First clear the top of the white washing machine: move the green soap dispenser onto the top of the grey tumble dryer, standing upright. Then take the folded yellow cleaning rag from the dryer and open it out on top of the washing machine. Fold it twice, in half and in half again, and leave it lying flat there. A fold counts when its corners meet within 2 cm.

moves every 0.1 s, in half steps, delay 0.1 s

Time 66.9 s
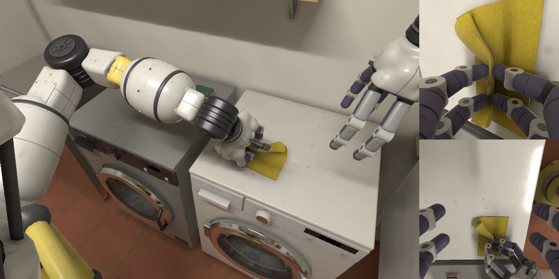C547 R590613365484598509452500412149t529413734i529587735m471588735r471412734e594578251 L527664396534582546452557433006t530518733i529486733m471486733r471516732e396587414

L482484475494500505500t500521502i500474501m500473501r500524502
L472478462489500509500t500508501i500488501m500488501r500511502
L468466453482500514500t500501500i500498500m500498500r500502500
L467456451477500517500t500498500m500503500r500498500
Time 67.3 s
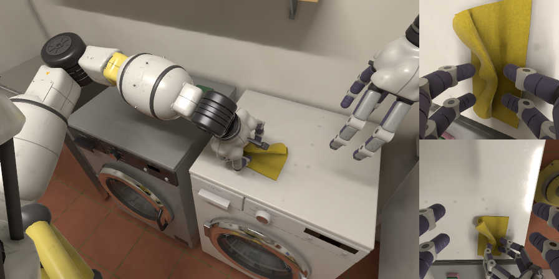C547 R590613365484598509452500412149t529413734i529587735m471588735r471412734e594578251 L523660391531585542450552431048t530537735i529463735m471462735r471537735e395584414

L474446461470500522500
L481442473469498523500i500501500
L495456489472488517500
L506478499481476511500e528486490
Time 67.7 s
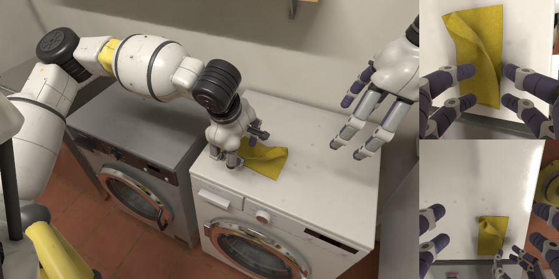C547 R590613365485598509452500412149t529413734i529587735m471588735r471412734e594578251 L518649383517596523446529421045t530535735i529465734m471465734r471535735e396580412

L511492506487466506500e530486489
L512494508492462501500t500506500i500494500m500494500r500506500e524488489
L510496508493460499500t500510500i500490500m500490500r500510500e520490491
L510496508495460498500r500509500
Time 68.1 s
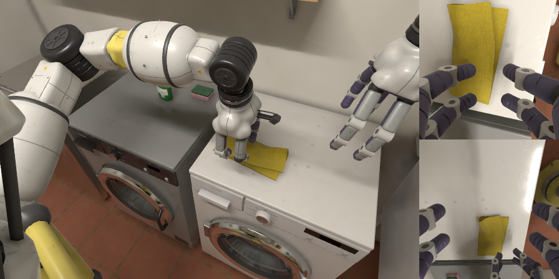C547 R590613365484598509452500412149t529413734i529587735m471588735r471412734e594578251 L519648384510598519465521409050t530538735i529462735m471462734r471538735e402578410

L512498512495462498500
L512500512495462498500
L515502513493462499500
L515502515493462499500
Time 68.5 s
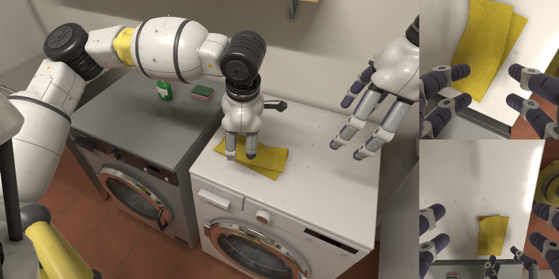C547 R590613365485598509452500412149t529413734i529587735m471588735r471412734e594578251 L521648386506598516492517402064t530545735i529455735m471455735r471545735e406578409

L515500515495462498500
L513502514495462498500
L515500513495464498500
L515500515495462498500
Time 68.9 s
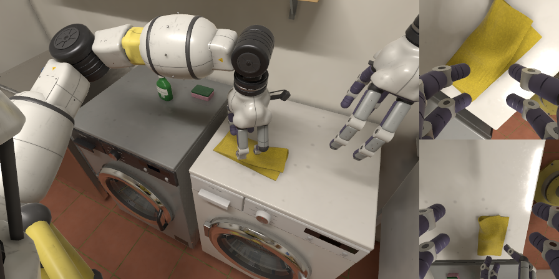C547 R590613365485598509452500412149t529413734i529587735m471588735r471412734e594578251 L524648388503599512520512403064t530545735i529455735m471455735r471545735e409578408

L514502516495462498500e513496494
L513502514493462499500e513496494
L513502514493462499500e511496495
L515500513495462498500
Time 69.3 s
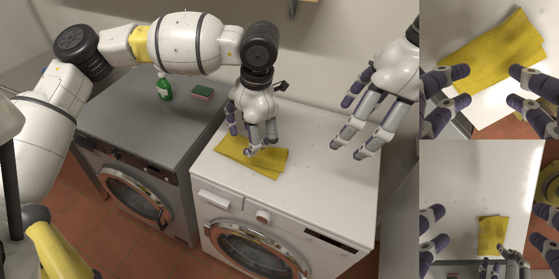C547 R590613365485598509452500412149t529413734i529587735m471588735r471412734e594578251 L527648391500600508546507411064t530545735i529455735m471455735r471545735e412578407

L515500515495462498500
L514500516495462498500
L513502514495464498500
L513502514495466498500
